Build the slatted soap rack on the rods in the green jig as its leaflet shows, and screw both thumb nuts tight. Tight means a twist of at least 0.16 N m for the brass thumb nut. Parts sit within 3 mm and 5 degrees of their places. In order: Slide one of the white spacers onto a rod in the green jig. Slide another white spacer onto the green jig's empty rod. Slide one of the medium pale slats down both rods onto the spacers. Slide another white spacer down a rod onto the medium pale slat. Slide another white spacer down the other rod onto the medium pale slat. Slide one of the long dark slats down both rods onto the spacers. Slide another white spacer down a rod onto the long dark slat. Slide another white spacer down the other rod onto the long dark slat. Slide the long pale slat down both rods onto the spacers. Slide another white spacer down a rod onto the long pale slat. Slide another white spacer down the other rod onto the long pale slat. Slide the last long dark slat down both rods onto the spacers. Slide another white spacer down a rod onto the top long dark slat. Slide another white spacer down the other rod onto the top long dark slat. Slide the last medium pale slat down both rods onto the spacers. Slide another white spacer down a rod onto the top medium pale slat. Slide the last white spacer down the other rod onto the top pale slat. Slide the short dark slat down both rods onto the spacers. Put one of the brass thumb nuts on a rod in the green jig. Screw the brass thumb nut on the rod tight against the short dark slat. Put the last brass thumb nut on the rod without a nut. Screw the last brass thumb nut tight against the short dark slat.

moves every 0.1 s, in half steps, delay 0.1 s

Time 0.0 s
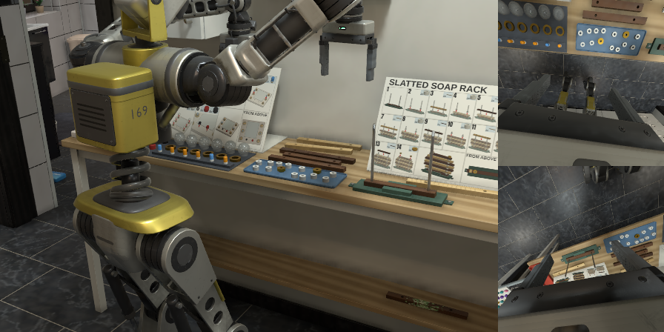C521 R557575584500600500422500563110e539520514 L493590658500600500578500437110e424545678

hold
R499504502499506502500 L492500503500498500500
R497512503496518505500 L477502507500496500500
R490526507491536511500 L452504518500492500500
R485538513485554518500 L429508527500488500500
R482546516486566522500 L411510532500484500500
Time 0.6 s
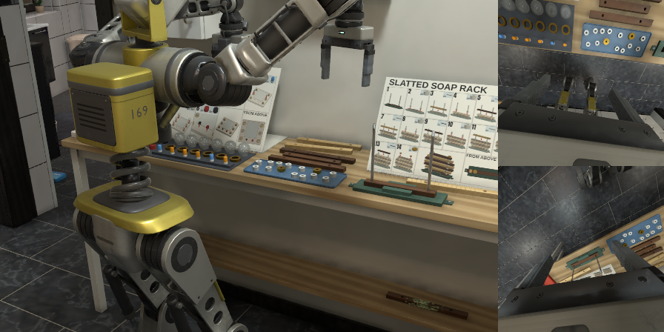C521 R555580586491599494442499581110e540518520 L483591661500600500581500442110e414547681

R481548518488570526500 L403510535500482500500
R480548520492572527500 L401508534499482502500
R481548522494572528500 L401508534499484502500e396512497
R482548525498572530500 L402510537499484502500
R481548527502572529500e516524490 L403508535500482500500
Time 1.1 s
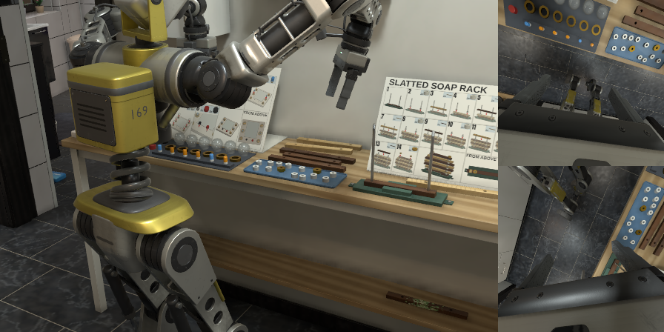C521 R550592591466594500500500600110e543520526 L459594670500600500589500454110e391550683

R483548528507570527500e513526475 L401508534500482500500
R485546528512570527500e513532462 L400508536499482502500
R489546530515572524500 L401510534499482502500
R491546531518572523500 L403510535499484502500
R491544529520570520500 L406508534501484503500
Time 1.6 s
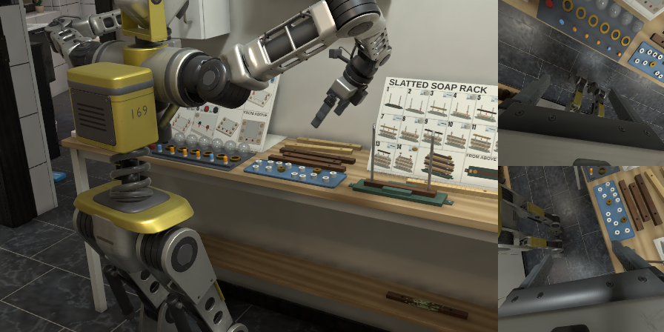C521 R546607600456579543569499572110e548531516 L429597681501600499596499471110e359558672

R496542529521568516500 L408508533502484501500
R498532523519554511500 L427506526500486500500
R500522515515536507500 L452504518499490502500
R500512509507520503500 L476504509
R501506503 L492502503
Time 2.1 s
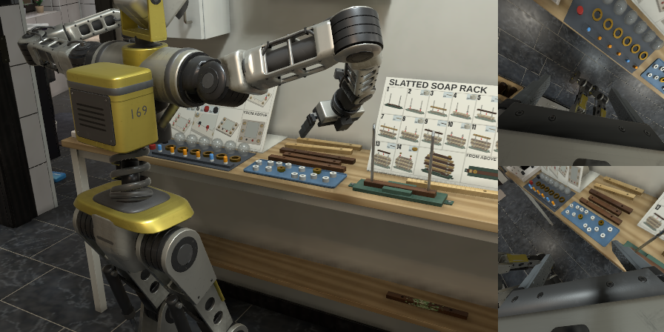C521 R545615605473567569593500537110e548539508 L412598687500600500598500482110e348563664

R500500500500502500500
hold
R500500500
B505500505
B518500516
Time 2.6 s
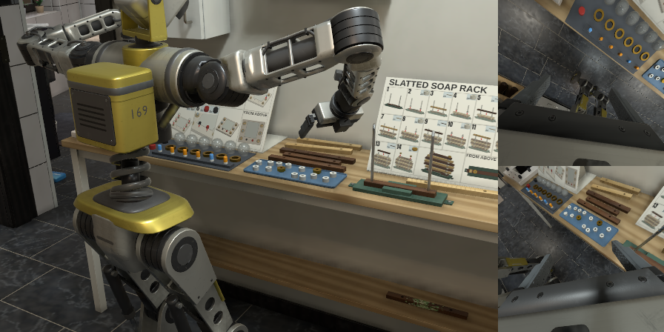C521 R545615606474567570593500536110e548539509 L412598687500600500598500482110e347563663

B534501530
L502502505 B545502540
R502502505 L500502504 B548502543
B542501537
B529501526
